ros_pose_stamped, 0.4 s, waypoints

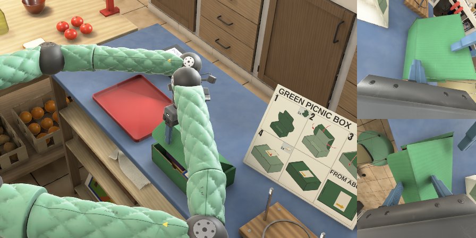R 698 -339 175, -11 2 -99, 98 -17 -11, 74. L 836 -304 115, -48 -63 -61, -87 26 41, 0. Base. Camera -130 -1064 1260, 55 49 -68, 67 -74 2
right_pose: {position: {x: 0.6981, y: -0.3392, z: 0.1751}, orientation: {x: -0.763, y: -0.644, z: 0.035, w: 0.041}}
right_gripper: {position: 0.0740}
left_pose: {position: {x: 0.8362, y: -0.3043, z: 0.1153}, orientation: {x: 0.601, y: -0.666, z: 0.084, w: 0.433}}
left_gripper: {position: 0.0000}
base: {forward: 0.0000, left: 0.0000, turn_left: 0.000}

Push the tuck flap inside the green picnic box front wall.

right_pose: {position: {x: 0.6987, y: -0.3396, z: 0.1738}, orientation: {x: -0.764, y: -0.643, z: 0.032, w: 0.039}}
right_gripper: {position: 0.0738}
left_pose: {position: {x: 0.8262, y: -0.3572, z: 0.0738}, orientation: {x: 0.568, y: -0.749, z: 0.063, w: 0.336}}
left_gripper: {position: 0.0005}
base: {forward: 0.0001, left: 0.0002, turn_left: 0.001}
